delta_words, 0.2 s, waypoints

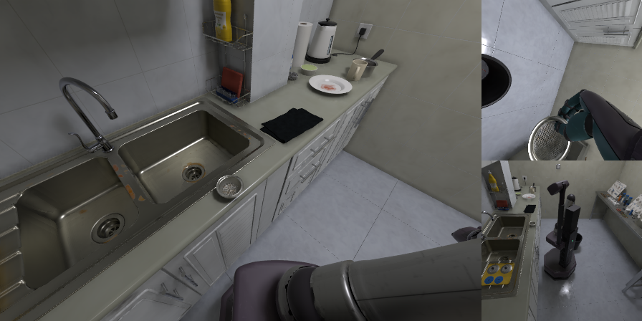R 732 604 149, 71 60 -37, 16 37 92, 0, tips 15 39 125, 21 50 121, 5 50 122, -10 40 66, -21 39 60. Base. Head 2 48. Camera 1335, 0 74 67, 100 0 0

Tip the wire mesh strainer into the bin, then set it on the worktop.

R left 44 up 35 away 48 tipnear 1 tipleft 5 open 1t500514495i500493496m500495498r499500500l501500500 B500500500
